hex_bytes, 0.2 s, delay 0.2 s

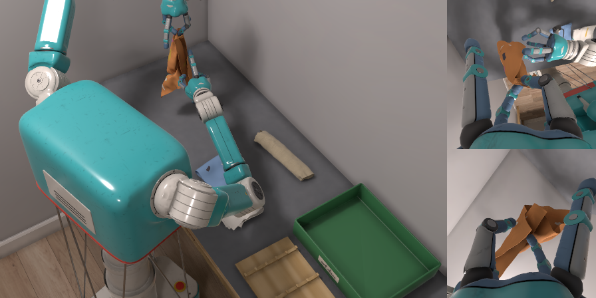R -83 1252 1393, -30 20 93, -95 -2 -30, 30, tips 0 -21 123, 95 0 110, 0 22 123, -90 0 114. L -123 1088 1408, 6 99 -9, 92 -9 -38, 0, tips 0 7 121, 82 0 119, 0 -5 119, -75 0 122. Base. Camera 1484, 1 76 65, 100 -2 0

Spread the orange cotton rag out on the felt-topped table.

804804803800800800C2B800800800800800800800800800800800800800800800800800800FFF800800800800800800800800800800800800800800800
